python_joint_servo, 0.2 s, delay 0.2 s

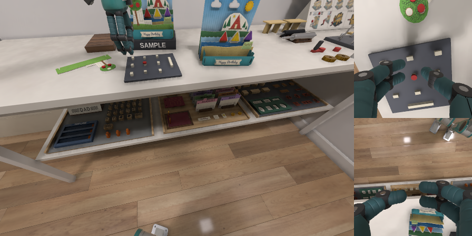R joints 102 72 -70 107 107 -96 -59, 436 -215 275, 0 0 -100, -48 88 0, 17, tips 0 -18 129, 12 16 131, -12 16 131. L joints 75 62 -66 80 86 -83 -130, 538 309 71, 0 -1 -100, 96 27 0, 24, tips 0 21 146, 12 -20 147, -12 -20 146. Torso joints 472. Base. Head 18 50. Camera 181 24 219, 61 20 -77, 31 -95 0
right.servo_j([1.787, 1.251, -1.225, 1.873, 1.861, -1.672, -1.027])
right.gripper.move(0.017)
right.move_thumb(0.000, -0.018, 0.129)
right.move_index(0.012, 0.016, 0.131)
right.move_middle(-0.012, 0.016, 0.131)
left.servo_j([1.313, 1.078, -1.150, 1.402, 1.499, -1.444, -2.276])
left.gripper.move(0.024)
left.move_thumb(0.000, 0.021, 0.146)
left.move_index(0.012, -0.020, 0.147)
left.move_middle(-0.012, -0.020, 0.146)
torso.move(0.472)
base.move(0.000, 0.000, 0.000)
head.move(0.318, 0.874)

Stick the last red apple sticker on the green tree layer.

right.servo_j([1.790, 1.252, -1.223, 1.875, 1.862, -1.673, -1.025])
right.move_thumb(0.000, -0.017, 0.130)
right.move_index(0.012, 0.017, 0.131)
right.move_middle(-0.012, 0.016, 0.130)
left.servo_j([1.376, 1.012, -1.180, 1.358, 1.502, -1.458, -2.524])
